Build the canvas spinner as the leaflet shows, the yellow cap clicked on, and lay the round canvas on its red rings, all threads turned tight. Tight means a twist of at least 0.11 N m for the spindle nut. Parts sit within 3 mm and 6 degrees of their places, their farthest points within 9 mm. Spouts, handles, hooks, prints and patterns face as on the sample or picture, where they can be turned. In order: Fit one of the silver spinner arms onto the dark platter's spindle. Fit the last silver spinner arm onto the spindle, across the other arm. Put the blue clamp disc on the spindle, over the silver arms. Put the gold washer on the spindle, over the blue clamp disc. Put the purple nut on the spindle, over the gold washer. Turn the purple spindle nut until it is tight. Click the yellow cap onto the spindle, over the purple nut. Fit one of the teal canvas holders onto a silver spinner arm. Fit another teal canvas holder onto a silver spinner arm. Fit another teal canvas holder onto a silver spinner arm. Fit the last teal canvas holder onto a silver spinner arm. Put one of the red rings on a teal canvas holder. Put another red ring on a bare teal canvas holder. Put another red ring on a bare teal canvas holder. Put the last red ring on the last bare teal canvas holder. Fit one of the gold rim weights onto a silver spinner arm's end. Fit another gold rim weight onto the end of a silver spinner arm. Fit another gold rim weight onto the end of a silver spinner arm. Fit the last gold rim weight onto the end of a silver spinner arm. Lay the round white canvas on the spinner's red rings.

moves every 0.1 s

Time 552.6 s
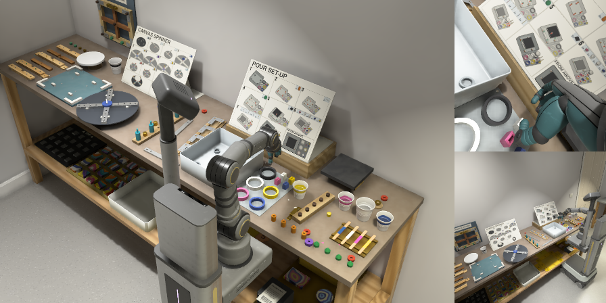C537 R537822655500600500551500586021t513516590i514562591m505537562e486761565

R551504476500522500500
R552504477500522500500
R552504477500522500500
R552504478499522499500
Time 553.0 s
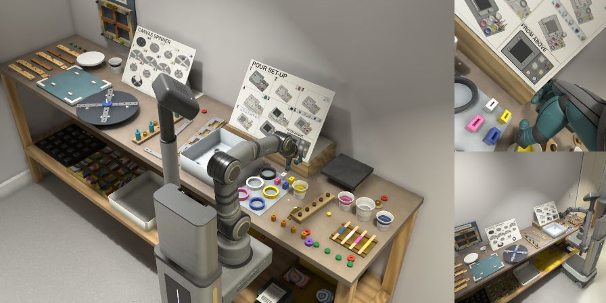C537 R555824646499600500573500568021t513516590i514562591m505537562e488760569

R553504479500522499500
R553504479500522499500
R553504479500522500500
R553504479500522500500
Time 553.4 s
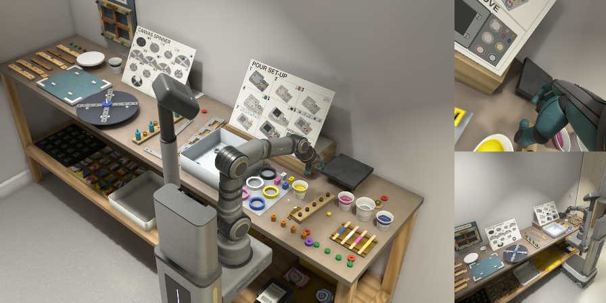C537 R575825639500600501589500546021t513516590i514562591m505537562e494760576

R553504480500522500500
R553504480500522499500
R553504480499522499500
R553504480499522499500
